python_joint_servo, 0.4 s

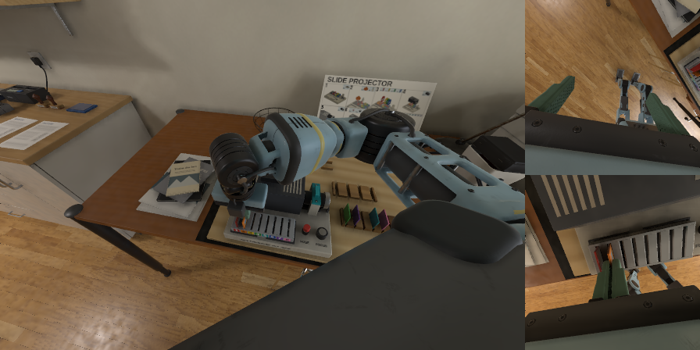R joints 107 28 -86 118 -101 97 -56, 417 -89 113, 8 -5 -100, -58 -82 -1, 2. L joints 150 58 -86 107 -60 115 -123, 397 304 401, 0 0 -100, 0 -100 0, 110. Torso joints 419. Base. Head -24 47. Camera 180 -33 520, 62 -28 -73, -41 -91 0
right.servo_j([1.868, 0.496, -1.495, 2.059, -1.768, 1.686, -0.981])
right.gripper.move(0.002)
left.servo_j([2.616, 1.004, -1.494, 1.865, -1.053, 2.012, -2.147])
left.gripper.move(0.110)
torso.move(0.419)
base.move(0.000, 0.000, 0.000)
head.move(-0.423, 0.824)

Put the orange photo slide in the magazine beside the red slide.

right.servo_j([1.821, 0.528, -1.484, 2.006, -1.736, 1.633, -1.062])
right.gripper.move(0.003)
left.servo_j([2.616, 1.004, -1.494, 1.864, -1.054, 2.012, -2.148])
